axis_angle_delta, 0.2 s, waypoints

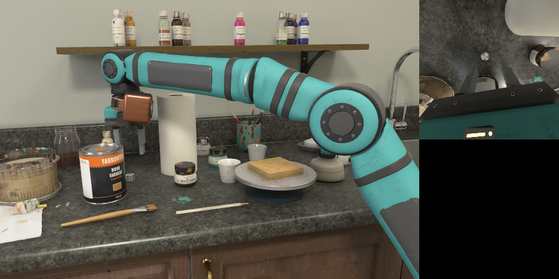R 753 544 93, 6 -3 -100, -39 -92 0, 50. Camera -156 655 337, 91 -34 -24, -36 -93 -2

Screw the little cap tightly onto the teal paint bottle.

position: 1.2 0.7 -3.5; rotation: 0.40 0.88 -0.26 3.9
